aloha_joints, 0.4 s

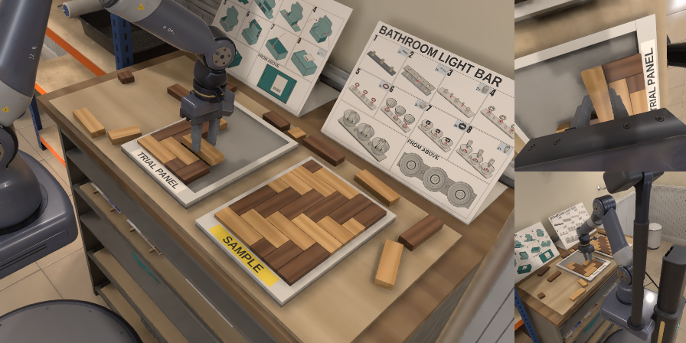R joints 16 36 92 -1 58 75, 462 -117 65, -9 0 -100, -100 0 9, 34. Torso joints 526. Base. Camera -100 -798 741, 56 51 -65, 72 -69 8
[0.272, 0.623, 1.599, -0.025, 1.008, 1.315, 0.31, 0.526, 0.000, 0.000, 0.000]

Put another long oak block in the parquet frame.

[0.269, 0.645, 1.619, -0.025, 0.965, 1.319, 0.00, 0.526, 0.000, 0.000, 0.000]
